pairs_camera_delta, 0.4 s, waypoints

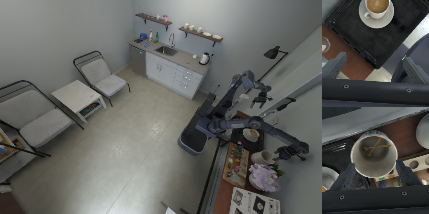R 1043 448 979, -8 64 77, -70 51 -50, 77. L 1099 5 1240, -6 88 48, -99 0 -12, 110. Base. Camera 2167, 9 -60 -79

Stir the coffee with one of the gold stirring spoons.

R: position x=+2 y=+20 z=+14 rotation rx=-6.9 ry=+12.6 rz=+9.7 grip=-65 | L: position x=+0 y=+0 z=+0 grip=-1 | base forward=+0 left=+0 turn_left=+0.0
